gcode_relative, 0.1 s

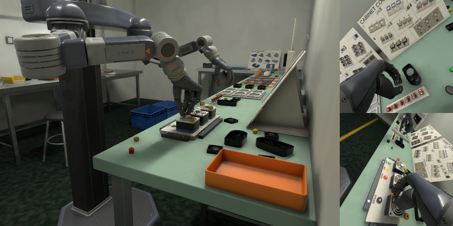R 460 -95 68, 0 -1 -100, 25 97 -1, 5, tips 13 37 123, 24 57 125, 6 58 125, -10 42 56, -22 41 51. L 449 405 99, 0 0 -100, -100 0 0, 22, tips 16 -28 125, 24 -65 125, 6 -65 125, -10 -40 66, -22 -40 59. Base. Camera 774 -791 267, -45 85 -26, 88 47 0

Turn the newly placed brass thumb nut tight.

T1 G91 G1 X-0.4 Y0.1 Z-1.0 A-0.2 B-0.3 C-8.4 S0.0
T2 G91 G1 X0.0 Y0.0 Z0.0 A0.0 B0.0 C0.0 S21.9
